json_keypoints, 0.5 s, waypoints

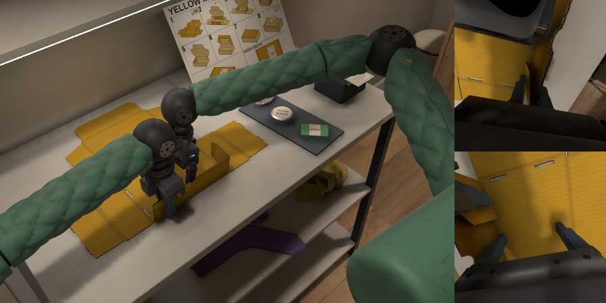R 728 35 16, -3 20 -98, 99 13 0, 100. L 647 101 33, 0 0 -100, -99 -13 0, 20. Camera 2 328 841, 61 -38 -69, -55 -83 -3
{"right": {"points": [730.8, 11.2, 133.8, 668.2, 27.3, 16.3, 787.1, 43.4, 16.3]}, "left": {"points": [646.9, 100.6, 152.7, 626.9, 98.3, 32.7, 666.9, 103.7, 32.7]}}

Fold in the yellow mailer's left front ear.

{"right": {"points": [730.4, 10.9, 117.8, 668.2, 27.2, 0.0, 787.0, 43.5, 0.6]}, "left": {"points": [651.8, 95.0, 152.7, 636.4, 92.7, 32.6, 668.4, 97.1, 32.8]}}
